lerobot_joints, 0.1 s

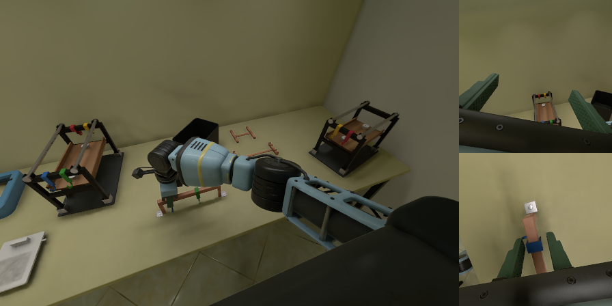R joints 85 -4 -76 49 67 -77 140, 560 53 73, 0 17 -99, 100 -1 0, 35. L joints 92 112 -35 137 -109 36 27, 406 402 616, 99 -12 -7, -14 -92 -37, 110. Torso joints 458. Base. Head -20 44. Camera 159 -28 639, 68 -25 -70, -34 -94 0
{"right_j1.pos": 84.6, "right_j2.pos": -3.8, "right_j3.pos": -75.5, "right_j4.pos": 48.7, "right_j5.pos": 66.9, "right_j6.pos": -77.4, "right_j7.pos": 140.1, "right_grip.pos": 32, "left_j1.pos": 91.9, "left_j2.pos": 111.5, "left_j3.pos": -35.0, "left_j4.pos": 137.1, "left_j5.pos": -108.8, "left_j6.pos": 36.0, "left_j7.pos": 27.2, "left_grip.pos": 100, "t1.pos": 458.4, "forward.pos": 0.0, "left.pos": 0.0, "turn_left.pos": 0.0, "pan.pos": -20.0, "tilt.pos": 44.1}

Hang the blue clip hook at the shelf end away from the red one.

{"right_j1.pos": 84.6, "right_j2.pos": -3.8, "right_j3.pos": -75.5, "right_j4.pos": 48.7, "right_j5.pos": 67.0, "right_j6.pos": -77.3, "right_j7.pos": 139.8, "right_grip.pos": 2, "left_j1.pos": 91.8, "left_j2.pos": 111.5, "left_j3.pos": -35.0, "left_j4.pos": 137.1, "left_j5.pos": -108.8, "left_j6.pos": 36.1, "left_j7.pos": 27.3, "left_grip.pos": 100, "t1.pos": 458.4, "forward.pos": 0.2, "left.pos": -0.2, "turn_left.pos": 0.0, "pan.pos": -19.9, "tilt.pos": 44.1}
